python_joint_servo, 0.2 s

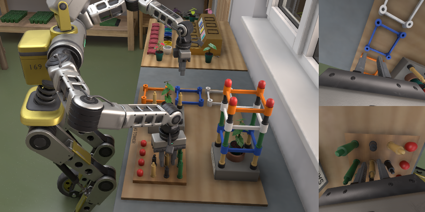R joints 105 76 -124 103 -90 70 -68, 390 -401 46, 0 1 -100, -100 -8 0, 30. L joints 110 15 -123 70 -61 72 -135, 539 101 140, 0 0 -100, 0 -100 0, 30. Torso joints 326. Base. Camera 221 -1229 854, 13 82 -56, 99 -14 3
right.servo_j([1.832, 1.321, -2.161, 1.804, -1.578, 1.229, -1.189])
right.gripper.move(0.030)
left.servo_j([1.913, 0.262, -2.151, 1.216, -1.066, 1.262, -2.365])
left.gripper.move(0.030)
torso.move(0.326)
base.move(0.000, 0.000, 0.000)

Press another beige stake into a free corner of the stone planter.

right.servo_j([1.831, 1.322, -2.160, 1.805, -1.580, 1.228, -1.188])
